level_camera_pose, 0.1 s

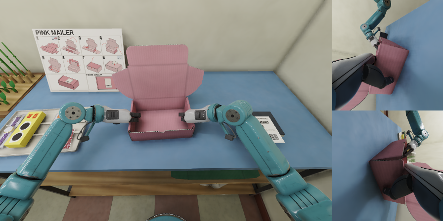R 102 478 365, -5 78 62, -100 -3 -5, 4, tips 13 42 122, 21 61 123, 4 62 125. L -147 473 349, 23 82 52, -97 23 7, 5, tips 16 -41 123, 21 -62 123, 4 -62 123. Base. Head 0 50. Camera 503, 0 76 64, 100 0 0
R526619341495578562400497495004t500500500i500500500m500500500 L463618337523582552403523507005t500500500i500500500m500500500 B500500500 E500500

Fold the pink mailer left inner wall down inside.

R525622341495579562400497495000t509523489i500490496m500493498 L464618337525580555403523510000t503474488i500506499m500503499
